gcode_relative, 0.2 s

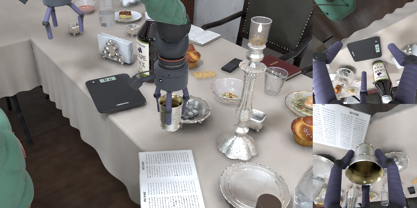R 538 -170 136, 0 -1 -100, -26 97 -1, 59. L 432 241 251, 0 -1 -100, 0 100 -1, 102. Camera 105 -704 646, 48 66 -57, 81 -59 0

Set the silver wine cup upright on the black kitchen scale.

T1 G91 G1 X3.1 Y47.1 Z0.3 A0.0 B0.0 C0.0 S49.8
T2 G91 G1 X-16.4 Y34.5 Z0.4
